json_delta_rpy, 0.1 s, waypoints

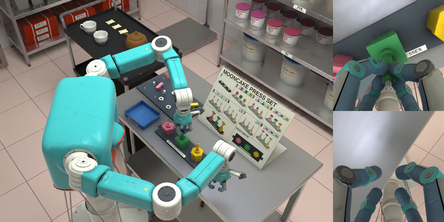R 547 -205 103, -1 0 -100, -93 -36 1, 27, tips 0 -20 123, 20 0 123, 0 20 123, -20 0 123. L 425 87 110, 2 -1 -100, 83 -55 2, 6, tips 0 9 121, 10 0 121, 0 -10 121, -10 0 121. Base. Camera 319 -1009 1339, 2 71 -71, 100 -4 -1

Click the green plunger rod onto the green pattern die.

{"right": {"position": {"x": -0.1, "y": -0.2, "z": 0.1}, "rotation": {"roll": -0.3, "pitch": 0.2, "yaw": 0.5}, "thumb": {"thumb_x": 0.0, "thumb_y": -0.1, "thumb_z": 0.0}, "index": {"index_x": 0.1, "index_y": 0.0, "index_z": -0.1}, "middle": {"middle_x": 0.0, "middle_y": 0.1, "middle_z": 0.0}, "ring": {"ring_x": -0.1, "ring_y": 0.0, "ring_z": 0.0}}, "left": {"position": {"x": 0.0, "y": 0.0, "z": -5.4}, "rotation": {"roll": 0.1, "pitch": 0.8, "yaw": -0.1}, "grip": 0.00, "thumb": {"thumb_x": 0.0, "thumb_y": -21.0, "thumb_z": -15.0}, "index": {"index_x": -30.0, "index_y": 0.0, "index_z": -25.1}, "middle": {"middle_x": 0.0, "middle_y": 30.0, "middle_z": -24.5}, "ring": {"ring_x": 30.1, "ring_y": 0.0, "ring_z": -24.3}}, "base": {"forward": -1.1, "left": -0.1, "turn_left": 0.1}}
